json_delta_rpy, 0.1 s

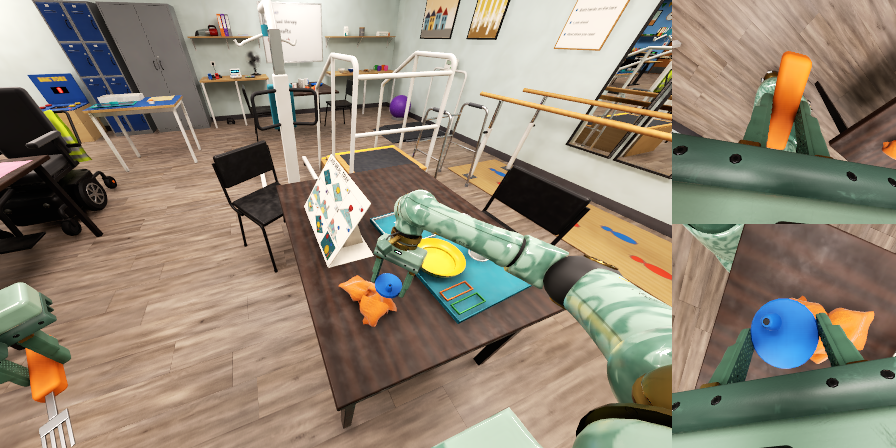R 416 -263 187, -20 27 -94, 81 59 0, 67. L 370 329 323, 1 0 -100, 53 -85 0, 25. Base. Head -18 40. Camera 133 -28 677, 73 -24 -64, -31 -95 0

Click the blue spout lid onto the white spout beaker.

{"right": {"grip": 0.56}, "left": {"grip": 0.14}, "base": {"forward": -4.8, "left": -4.3, "turn_left": 0.0}}
